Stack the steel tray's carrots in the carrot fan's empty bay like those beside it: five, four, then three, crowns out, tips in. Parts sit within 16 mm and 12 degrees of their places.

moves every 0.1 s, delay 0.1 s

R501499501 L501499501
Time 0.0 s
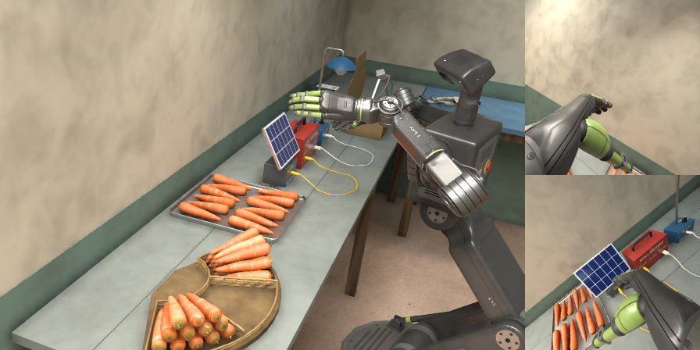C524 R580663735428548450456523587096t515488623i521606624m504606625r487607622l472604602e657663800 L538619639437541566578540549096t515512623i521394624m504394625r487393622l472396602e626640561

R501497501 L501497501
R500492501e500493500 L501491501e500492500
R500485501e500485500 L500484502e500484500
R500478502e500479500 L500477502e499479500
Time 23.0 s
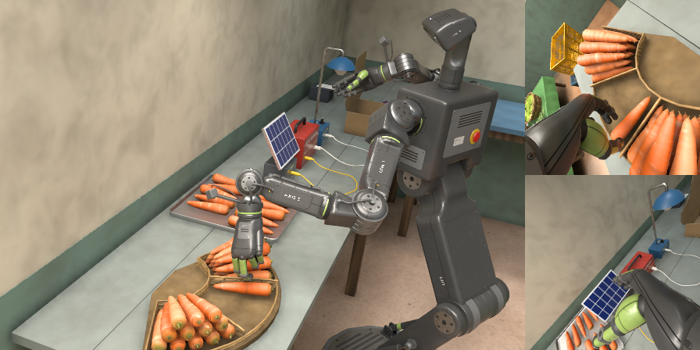C524 R574633743418548469478523595096t515488623i521606624m504606625r487607622l472604602e666633787 L506705566526592528526465590033t514478624i524429625m506429625r490460562l478460556e576663571

L502483510498515512500r500500502l500500502
L502484512497514511500
L502486513497514510500
L501487515496515510500r500499501l501500501
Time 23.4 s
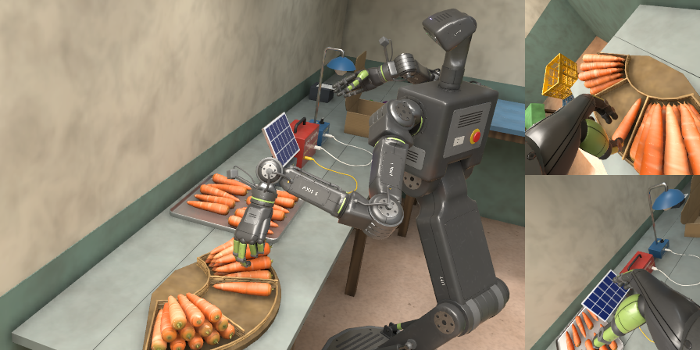C524 R574633743418548469478523595096t515488623i521606624m504606625r487607622l472604602e666633787 L506698570515597519550476583034t514478624i524429625m506429625r490461565l478460558e585665570

L502489516495515511500
L502490517495515510500e517512505
L502491517495515510500l500501501e515515508
L501493518495515509500
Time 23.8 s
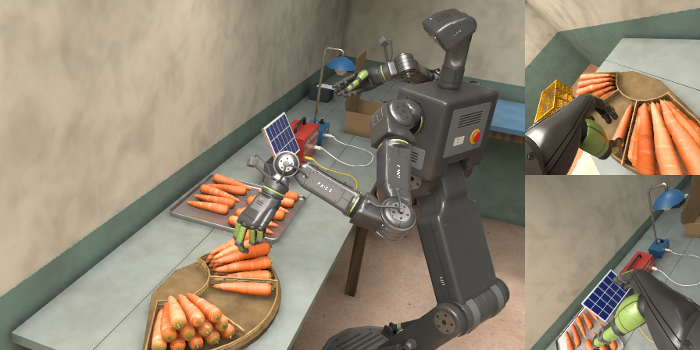C524 R574633743418548469478523595096t515488623i521606624m504606625r487607622l472604602e666633787 L506694576504599510570491571034t514478624i524429625m506429625r490460566l479460559e592667571

L502494519494516508500e515512508
L502495519494516508500e514516511
L501496520494516508500e514512509
L501497520494516507500e514504503
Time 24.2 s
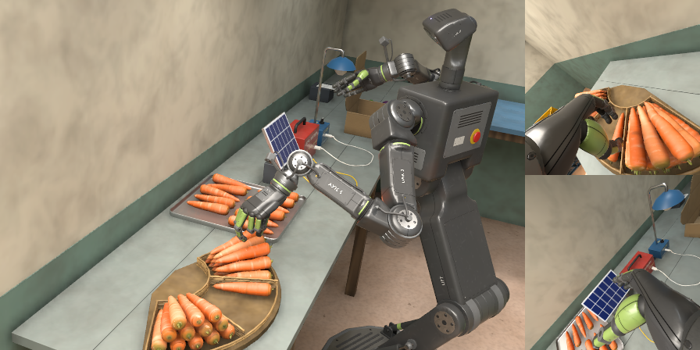C524 R574633743418548469478523595096t515488623i521606624m504606625r487607622l472604602e665633787 L505691585490600500586508550034t514478624i524429625m506429625r490460566l478461560e600674575

L501497520494516507500e514499500
L502498521494517506500
L502498521494517505500e511504504
L502498521494517504500e507509508
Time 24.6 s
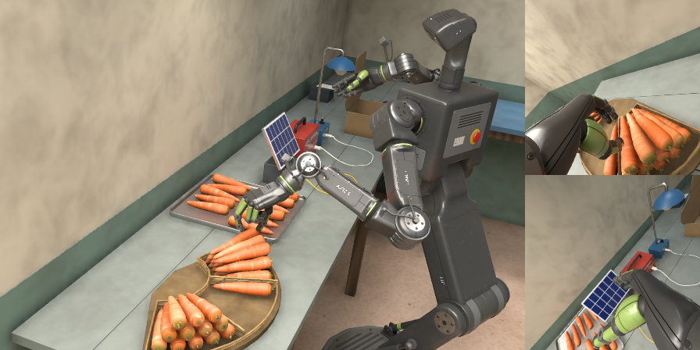C524 R574633743418548469478523595096t515488623i521606624m504606625r487607622l472604602e665633787 L505690593480598494594520526034t514478624i524429625m506429625r490460566l478461560e605674576

L501498522494517504500e505504504
L501499522494518503500e504495497
L501499522495518501500e501498499
L500499522495518501500e497502502
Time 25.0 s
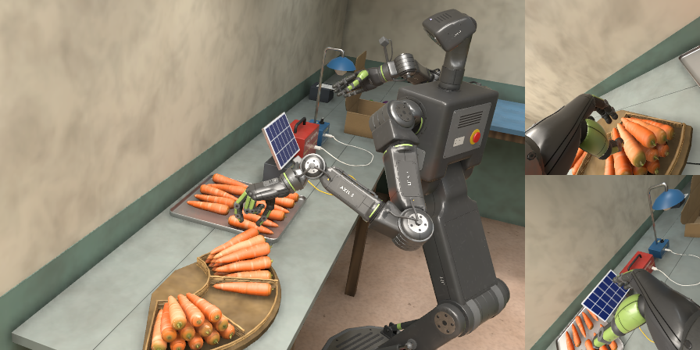C524 R574633743418548469478523595096t515488623i521606624m504606625r487607622l472604602e665633787 L505690602474596490597526499034t514478624i524429625m506429625r490460566l478461560e606675576

L500498522496518500500e495498498
L501499522497518499500e493494494
L500499521497519499500e491498498
L500500521498519498500e488498497
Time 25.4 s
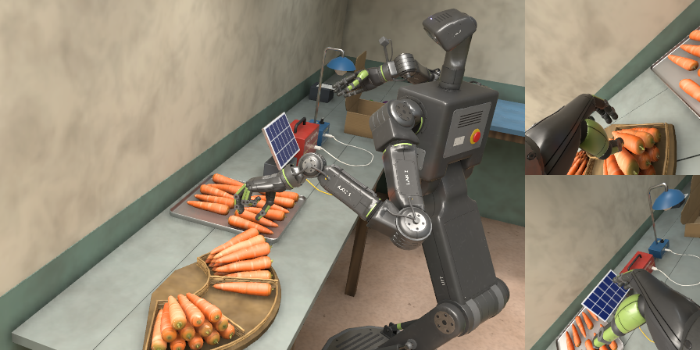C524 R574633743418548469478523595096t515488623i521606624m504606625r487607622l472604602e665633787 L504690611472596492593525472034t514478624i524429625m506429625r490460566l478461560e604674575

L500499522499519497500e485493494
L500500522499518497500e484497498
L500499521499518497500e482500500
L500499521500519496500e481496497
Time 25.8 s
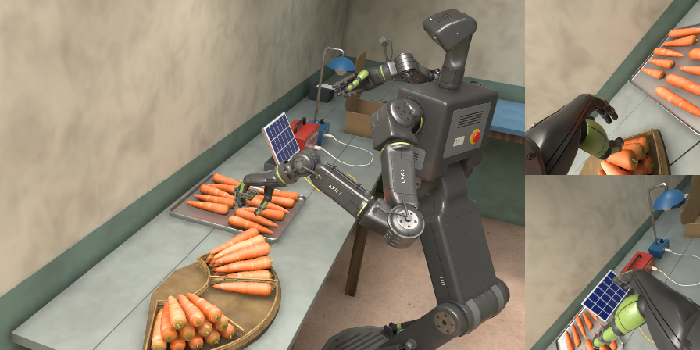C524 R574633743418548469478523595096t515488623i521606624m504606625r487607622l472604602e665633787 L504690620474596497584521449034t514478624i524429625m506429625r490460566l478461560e599673574

L500500520501519496500e480491494
L500500520501518496500
L500501520501518496500
L500501520502518497500
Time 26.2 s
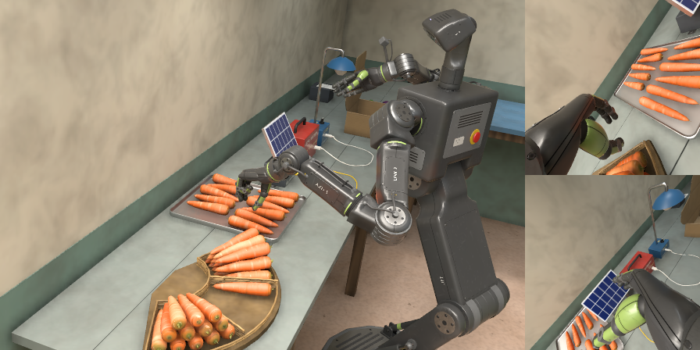C524 R574633743418548469478523595096t515488623i521606624m504606625r487607622l472604602e665633787 L503691629479598504568517428034t514478624i524429625m506429625r490460566l478461560e590670572

L500501520502518497500
L500502520502519497500
L500503520502519497500
L500505519503518497500
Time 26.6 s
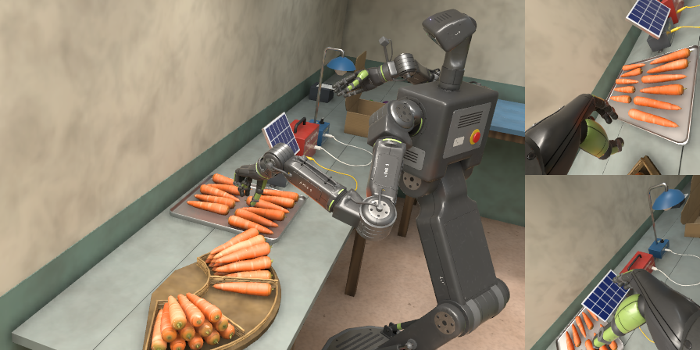C524 R574633743418548469478523595096t515488623i521606624m504606625r487607622l472604602e665633787 L503692639487598512543517411034t514478624i524429625m506429625r490460566l478461560e577666572

L500506519503518498500
L500509518503519499500
L500511517503519499500
L500513515502518500500
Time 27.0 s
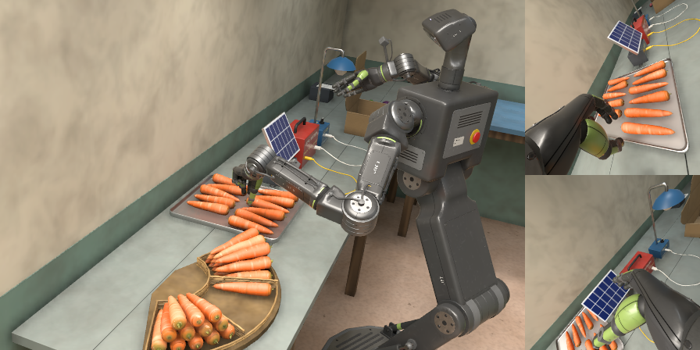C524 R574633743418548469478523595096t515488623i521606624m504606625r487607622l472604602e665633787 L502695646493598518521519404034t514478624i524429625m506429625r490460566l478461560e570666575

L500514513502518501500
L501516511502519501500
L501518508502519502500
L501518505502517503500
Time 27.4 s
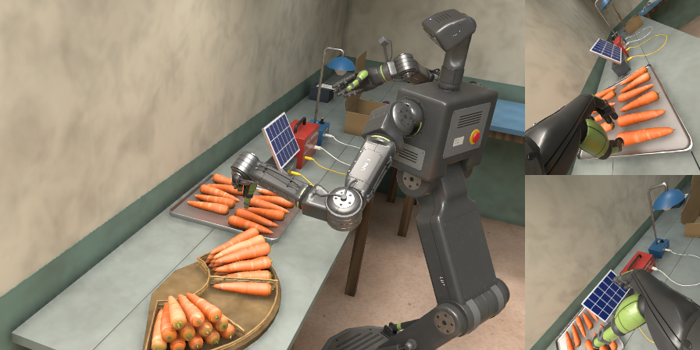C524 R574633743418548469478523595096t515488623i521606624m504606625r487607622l472604602e665633787 L502702652498597522494522403034t514478624i524429625m506429625r490460566l478461560e561666579

L501516503501515503500
L502512501501512503500
L502508500500509502500
L502504499500504501500
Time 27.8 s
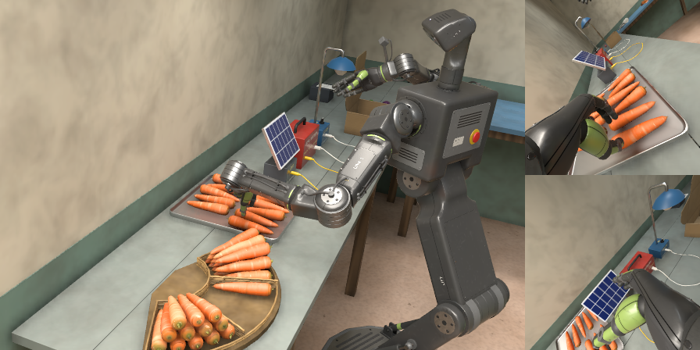C524 R574633743418548469478523595096t515488623i521606624m504606625r487607622l472604602e665633787 L502709654499597525471523407034t514478624i524429625m506429625r490460566l478461560e556667583

hold
L501499500500500500500
L501499500
hold
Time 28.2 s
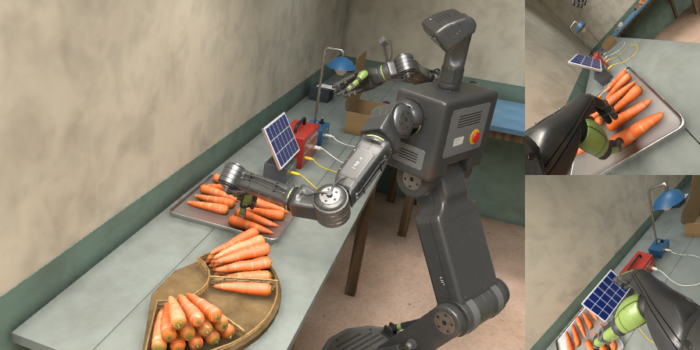C524 R574633743418548469478523595096t515488623i521606624m504606625r487607622l472604602e666633787 L502710654499597525467523408034t514478624i524429625m506429625r490460566l478461560e555667584

hold
L502509501503500499500
L502520502505501498500
L501523502504501498500
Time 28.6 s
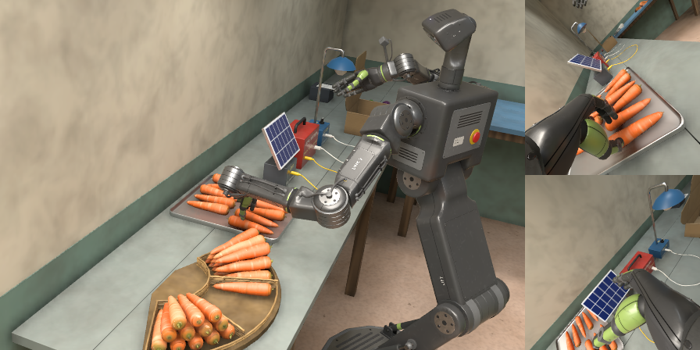C524 R574633743418548469478523595096t515488623i521606624m504606625r487607622l472604602e666633787 L502715654501596528467527410034t514478624i524429625m506429625r490460566l478461560e556670586

L501519502503500499500
L502516502
L502512502e499502504
L501506501
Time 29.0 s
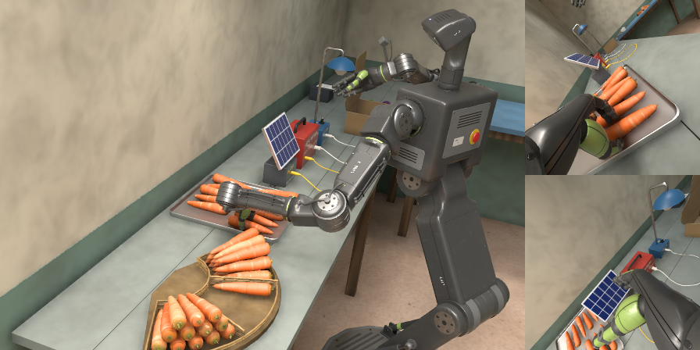C524 R574633743418548469478523595096t515488623i521606624m504606625r487607622l472604602e666633787 L502723655502595531467530410034t514478624i524429625m506429625r490460566l478461560e556673588

L501501500
hold
Lt501495500i500504500m500505500
hold
Li500504500m500505500
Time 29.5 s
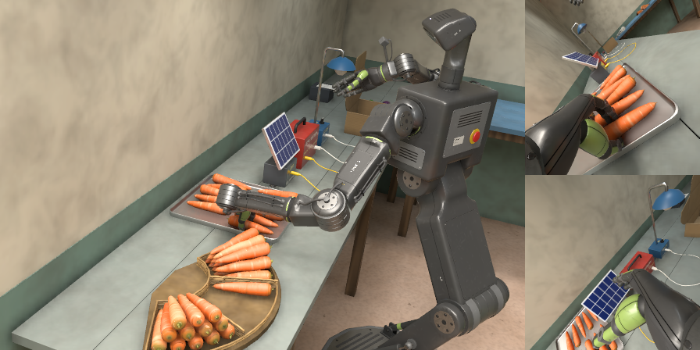C524 R574633743418548469478523595096t515488623i521606624m504606625r487607622l472604602e666633787 L502723655502595531467529410030t515476624i524431625m506431625r490460566l478461560e556673589

Lt500501500i500504500m500499500
Li500504500m500499500
Lt500499500i500499500m500501500
L501499500t501492499i500501500m500504499r500500499l500499499
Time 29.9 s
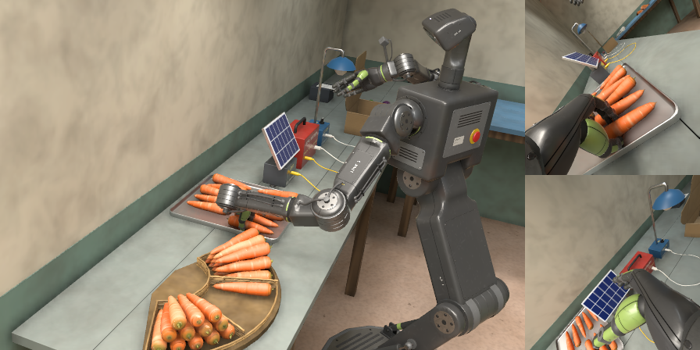C524 R574633743418548469478523595096t515488623i521606624m504606625r487607622l472604602e666633787 L502723655502595531467529410028t515476625i524434625m506431625r490460566l478461560e556673589

Lt501487497i499504499m500507498r500500497l501500497
L501497500t501485496i499507498m500508497l501499497
L501487500500499500500r500500497
L501475500500496499500i499508498m500509497r500500497l501500497
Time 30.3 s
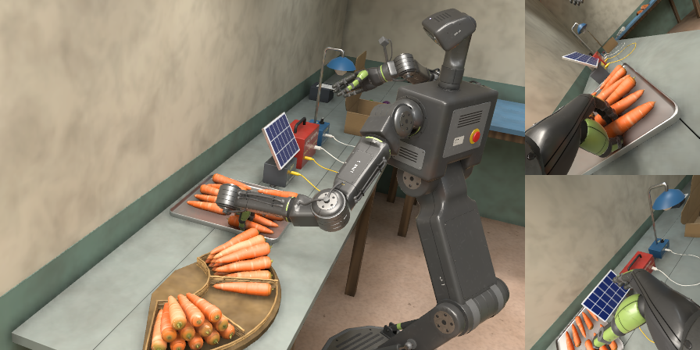C524 R574633743418548469478523595096t515488623i521606624m504606625r487607622l472604602e666633787 L502723655502595530467529410025t515473624i524434625m506432625r490460563l479461557e556672588

L502471500499490498500i499507498r500500497l500500498
L502472499498485497500r500500497l500500498
L502473498498482497500t500485497m499507498r500500497l500500498
L501473497498481498500
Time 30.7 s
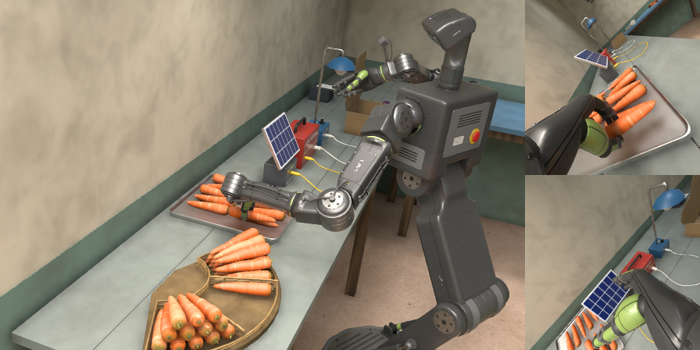C524 R574633743418548469478523595096t515488623i521606624m504606625r487607622l472604602e666633787 L502711655500596529484529406025t515474624i523434625m507433625r490460560l479460554e561669582

L501474494497481499500r500499498l500499498
L502475492497481500500
L502477489497481500500
L502478486497481501500t501485496r499499499l500499499
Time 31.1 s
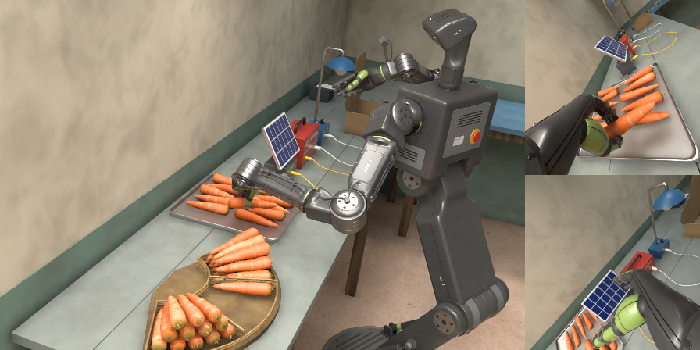C524 R574633743418548469478523595096t515488623i521606624m504606625r487607622l472604602e666633787 L502702652495597525508525404025t515474625i523434625m506433625r491459558l479460552e566667577

L502481483497481502500
L502484482497482502500e521494488
L502487480497482502500r500499499
L502489479497481502500
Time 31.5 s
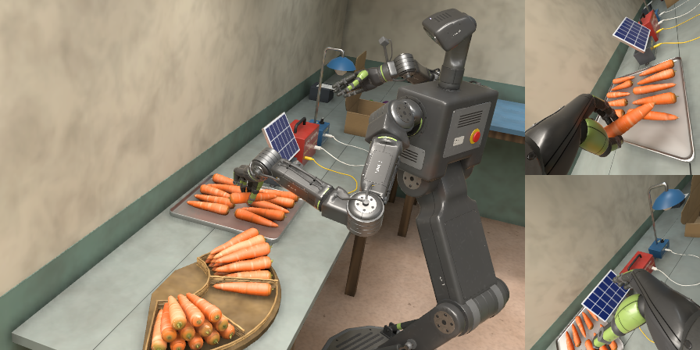C524 R574633743418548469478523595096t515488623i521606624m504606625r487607622l472604602e666633787 L502694644486598517537521410025t515474625i523434625m506433625r490458557l478459551e578664571

L502491478497481503500e524512501
L502493477497481503500e524517505
L502495477497482503500e523513504
L502497477497482503500
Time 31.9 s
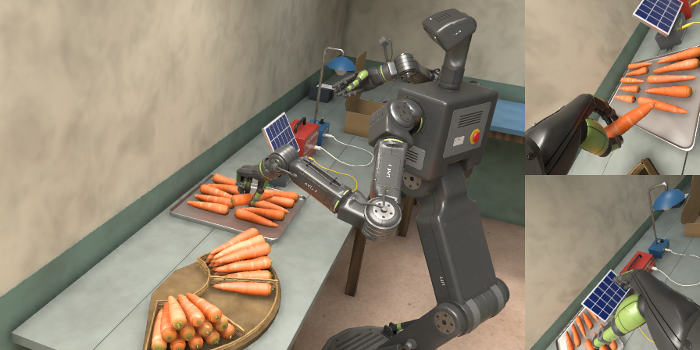C524 R574633743418548469478523595096t515488623i521606624m504606625r487607622l472604602e666633787 L503691634479597508560519423025t515474625i523434625m506433625r490458556l478459551e588669572

L502497477498481503500
L502497477499481503500
L502497476499481503500
L502498476499481503500
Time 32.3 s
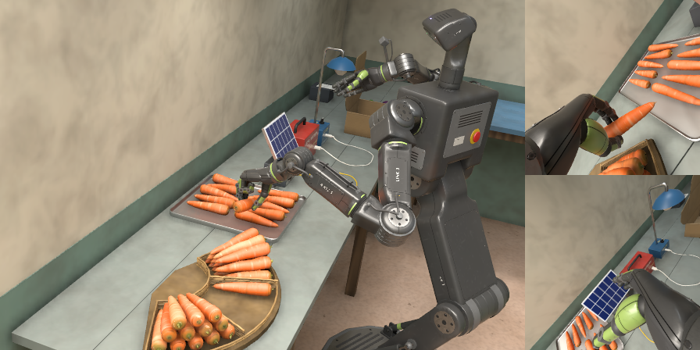C524 R574633743418548469478523595096t515488623i521606624m504606625r487607622l472604602e665633787 L503690623474597499579521442025t515474625i523434625m506433625r490458556l478459551e597673574

L501498476500482503500
L501497476501482503500
L501498475502481502500
L501498475503481501500
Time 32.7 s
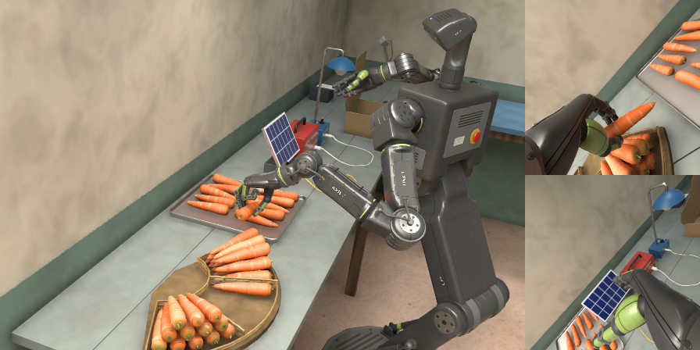C524 R574633743418548469478523595096t515488623i521606624m504606625r487607622l472604602e665633787 L504690612472596493591524466025t515474625i523434625m506433625r490458556l478459551e604678579

L501498475504481501500
L501499475504482500500
L501499475505482499500
L501499476506482498500
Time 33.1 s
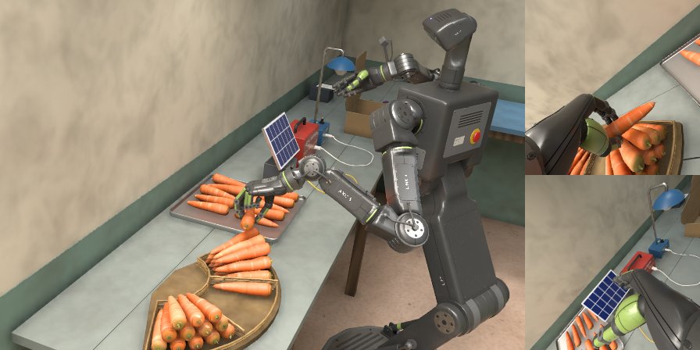C524 R574633743418548469478523595096t515488623i521606624m504606625r487607622l472604602e665633787 L504690601474596491596526494025t515474625i523434625m506433625r490458556l478459551e606682583

L501499476506482498500
L500499476507483497500
L500500476507483496500e492499498
L500500476507483496500e492496494
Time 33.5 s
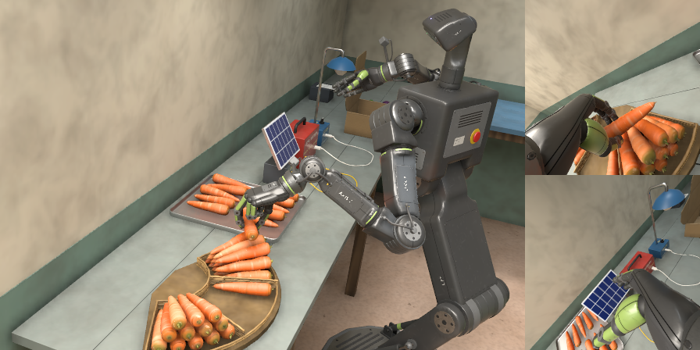C524 R574633743418548469478523595096t515488623i521606624m504606625r487607622l472604602e665633787 L504690592478597495596522519025t515474625i523434625m506433625r490458556l478459551e604684585

L500500476508483495500e490496494
L500499477509484494500e487498497
L500499478508485494500e485498498
L500500478508485493500
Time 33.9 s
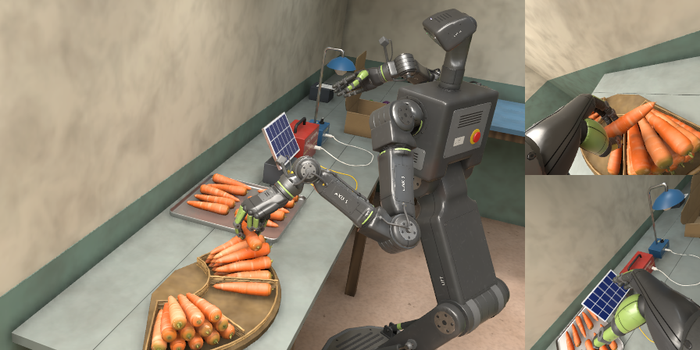C524 R574633743418548469478523595096t515488623i521606624m504606625r487607622l472604602e665633787 L504691580487599504588510546025t515473625i523434625m506433625r490458556l478459551e598682583

L501502479508485492500
L500502479508485492500
L500503479508485492500
L500504479508485492500
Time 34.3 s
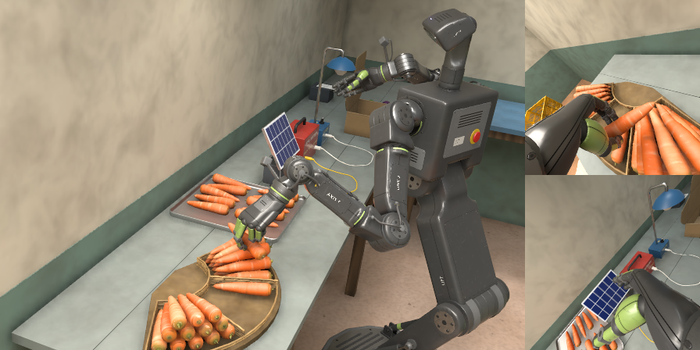C524 R574633743418548469478523595096t515488623i521606624m504606625r487607622l472604602e665633787 L505692571496599515576493565025t515473625i523434625m506433625r490458556l478459551e591681581

L500507480507485491500
L500508481507485491500
L500510482507485490500
L500513484506486490500
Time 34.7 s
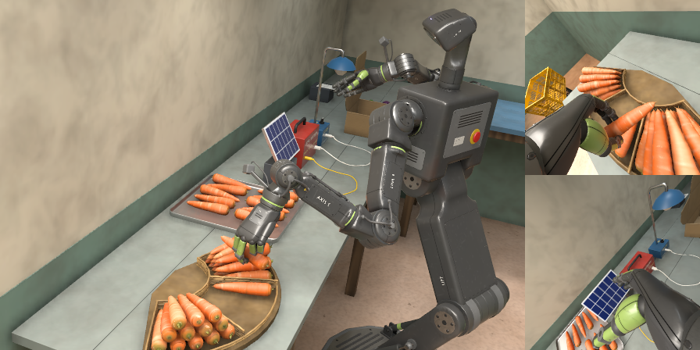C524 R574633743418548469478523595096t515488623i521606624m504606625r487607622l472604602e666633787 L505696563505596528557475578025t515473625i523434625m506433625r490458556l478459551e583678580

L501516486505486490500
L501517489505485490500t500485496i500506499r500499499
L500517492504486490500
L500517495502487491500
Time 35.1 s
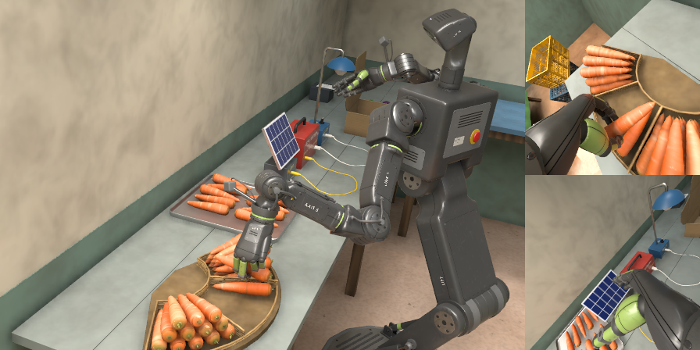C524 R574633743418548469478523595096t515488623i521606624m504606625r487607622l472604602e666633787 L505704558512592538535460585025t515473625i524434625m506433625r490457556l478459551e577676580

L501514498501490493500
L501510500500492496500
L501505500499496498500
hold
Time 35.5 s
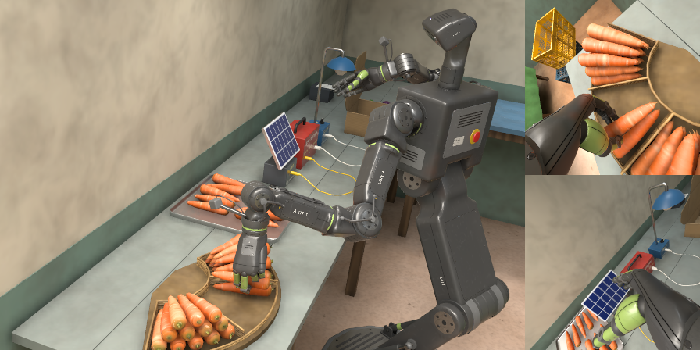C524 R574633743418548469478523595096t515488623i521606624m504606625r487607622l472604602e666633787 L505710557515590542519456588025t515473625i524434625m506433626r490457556l478459551e574676581

L501498500500500500500
hold
hold
L501510499500499500500
L501520498
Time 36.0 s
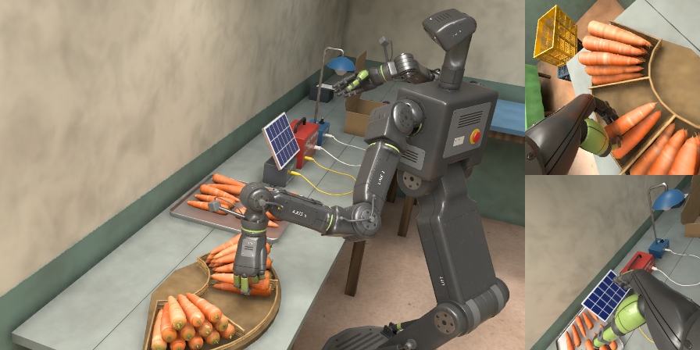C524 R574633743418548469478523595096t515488623i521606624m504606625r487607622l472604602e666633787 L505710557515590542518456588025t514473625i524434625m506433626r490457556l478459551e574676581

L502522500500499500500
L502517503
L503511506e505505502
L503507508t501489497i499505499m500506498e505504501
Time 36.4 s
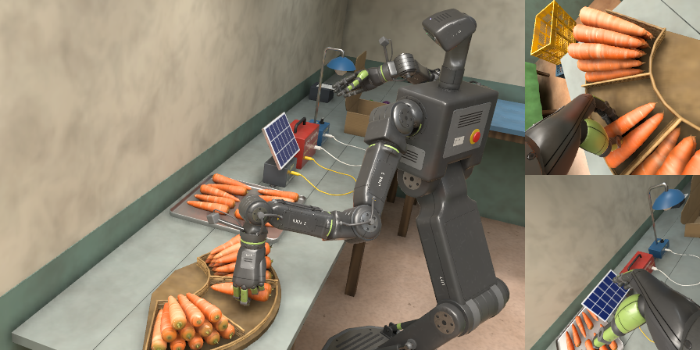C524 R574633743418548469478523595096t515488623i521606624m504606625r487607622l472604602e666633787 L505719557515590542517456588025t514473625i524434625m506433626r490457556l478459551e575679583

L502502506t500496499i500502499m500502499
L501499503t500501500i500499500m500499500
Lt500503500i500497500m500498500
hold
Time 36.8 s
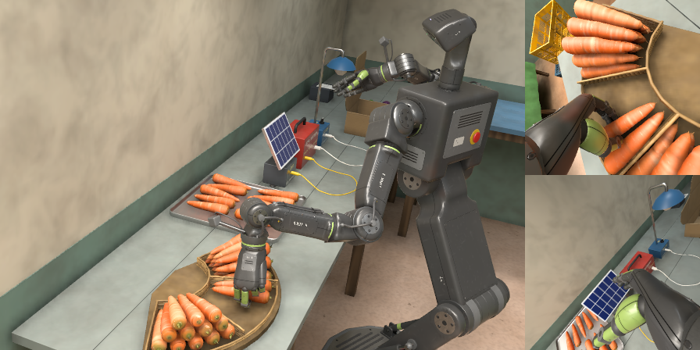C524 R574633743418548469478523595096t515488623i521606624m504606625r487607622l472604602e666633787 L506721559514590542517456588027t514473624i524432626m506431626r490457556l478459551e576679583

hold
L501497501
L500492499t500504501
L499485498
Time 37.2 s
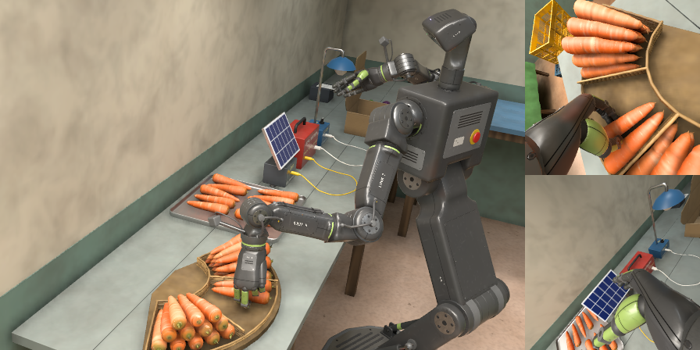C524 R574633743418548469478523595096t515488623i521606624m504606625r487607622l472604602e666633787 L506720559515590542517456588029t514474624i524431626m506430626r490457556l478459551e576679583

L500478499500501501500t500502500m500501500r500502502l500501502
L501472501500503503500t501502500i500498500m500499500r500501504l501503503
L501471503499508506500t501501500r500503505l501502505
L500472506498513508500r500501506
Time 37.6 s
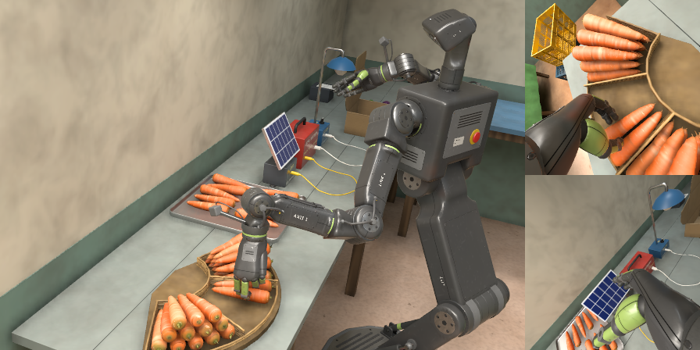C524 R574633743418548469478523595096t515488623i521606624m504606625r487607622l472604602e666633787 L505712559514590541520457588032t514477625i524430626m506430626r490458558l478460553e576677581

L500475509496514510500
L499476512495515511500r500500504l500500502
L498478514495515510500
L497480517494515510500r500500502l500500502
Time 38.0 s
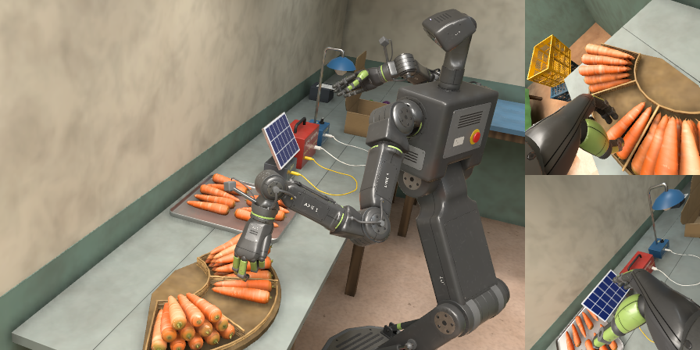C524 R574633743418548469478523595096t515488623i521606624m504606625r487607622l472604602e666633787 L505702562508594534542466584034t515478625i524429626m506429626r490460564l479461557e581678580

L498484520494514510500
L497487522493514510500l500500502e514503501
L497489523493515509500e513503501
L497491523492515509500e512504502
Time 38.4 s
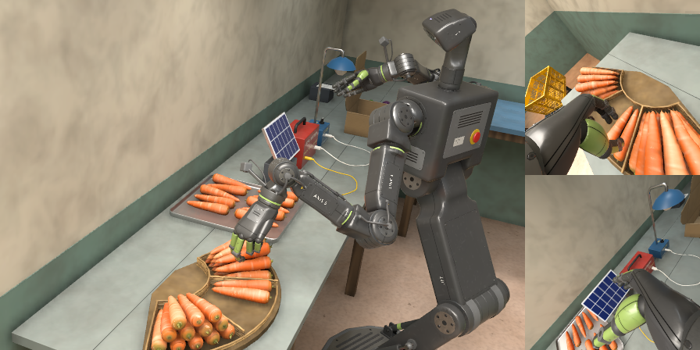C524 R574633743418548469478523595096t515488623i521606624m504606625r487607622l472604602e666633787 L503695569500597523564482575034t515478625i524429626m506429626r490460566l478461559e586680581

L497494524492515509500
L496495525492515509500
L496497525492515508500
L496497525492515508500
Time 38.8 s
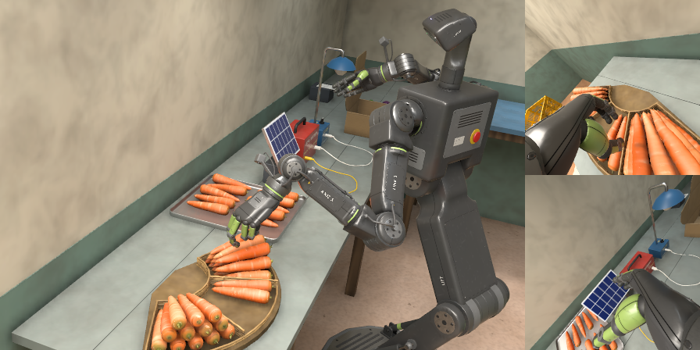C524 R574633743418548469478523595096t515488623i521606624m504606625r487607622l472604602e665633787 L500692580490599510582503558034t515478625i524429626m506429626r490460566l478461560e592682582

L496497525492515507500
L496498526492515506500
L496498526492516506500
L496498527493517506500
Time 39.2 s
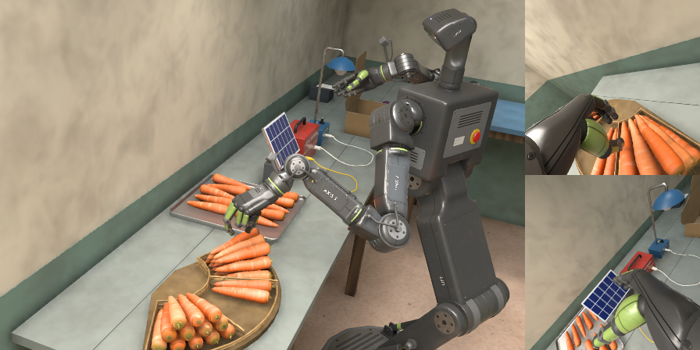C524 R574633743418548469478523595096t515488623i521606624m504606625r487607622l472604602e665633787 L497691591482598500591517537034t515478625i524429626m506429626r490460566l478461560e595683583

L496497527493517505500
L495497527493517504500
L495498528493517504500
L495498528494517503500e495492492
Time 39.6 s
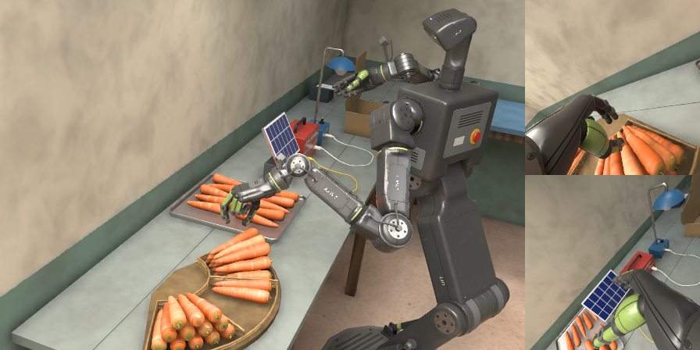C524 R574633743418548469478523595096t515488623i521606624m504606625r487607622l472604602e665633787 L494691602474597495596526510034t515478625i524429626m506429626r490460566l478461560e595681582

L495498529494518502500
L495498529495519501500
L495499529496518501500
L495499528497518500500
